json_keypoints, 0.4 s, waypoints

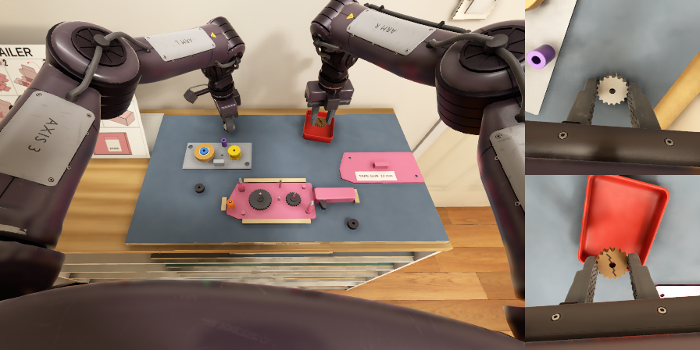R 646 -110 85, 0 0 -100, 20 -98 0, 34. L 650 170 33, 0 0 -100, 88 47 0, 33. Base. Camera 127 7 585, 53 5 -85, 10 -99 0
{"right": {"points": [645.3, -109.5, 204.9, 640.4, -83.5, 84.8, 651.1, -136.2, 85.0]}, "left": {"points": [650.0, 170.9, 152.6, 673.6, 182.8, 32.6, 626.4, 157.9, 32.7]}, "base": [0.0, 0.0, 0.000]}

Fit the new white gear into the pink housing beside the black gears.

{"right": {"points": [657.0, -115.1, 164.9, 652.9, -93.8, 44.8, 661.7, -137.2, 45.0]}, "left": {"points": [634.7, 159.3, 195.1, 653.9, 169.1, 75.0, 615.0, 148.8, 75.2]}, "base": [0.1, 0.1, 0.000]}
